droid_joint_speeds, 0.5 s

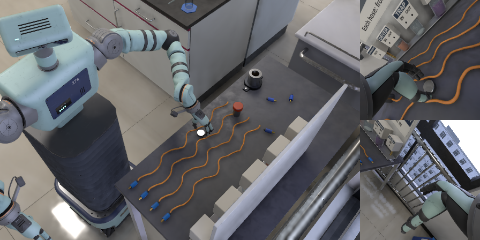R joints 37 133 -34 130 112 -41 46, 394 -386 1080, 0 0 -100, 100 0 0, 81, tips 13 -10 103, 18 89 104, 3 90 105. L joints 25 67 -32 118 55 -78 80, 471 317 838, 0 1 -100, -99 -11 0, 42, tips 12 -12 105, 20 -67 106, 5 -66 106. Torso joints 241. Base. Camera 866 -354 2042, -34 45 -83, 79 61 0

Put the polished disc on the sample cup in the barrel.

[0.00, 0.00, 0.00, 0.00, 0.00, 0.00, 0.00, 0.00, 0.000, 0.000, 0.000, 0.000, 0.000, 0.000, 0.000, 0.000, 0.000, -0.04, -0.07, -0.04, -0.07, -0.12, 0.08, -0.03, 0.48, 0.000, 0.000, 0.000, 0.000, 0.000, 0.000, 0.000, 0.000, 0.000, 0.000, 0.000, 0.000, 0.000]
